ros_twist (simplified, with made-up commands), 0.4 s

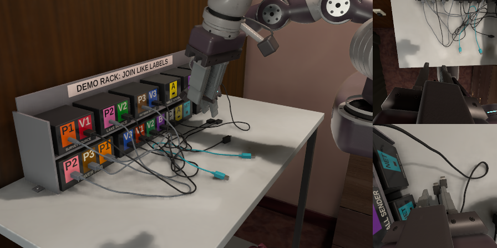R 603 -229 48, 3 -42 -91, -98 18 -11, 32. L 349 293 294, 29 -7 -95, -21 -98 1, 30. Base. Camera 42 852 490, 48 -79 -38, -85 -52 1

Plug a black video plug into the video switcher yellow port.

right_twist: {linear: {x: 0.018, y: 0.042, z: -0.053}, angular: {x: 0.07, y: -0.08, z: -0.01}}
right_gripper: {position: 0.028}
left_twist: {linear: {x: 0.000, y: 0.000, z: 0.000}, angular: {x: 0.00, y: 0.00, z: 0.00}}
left_gripper: {position: 0.030}
cmd_vel: {linear: {x: 0.000, y: 0.000}, angular: {z: 0.000}}
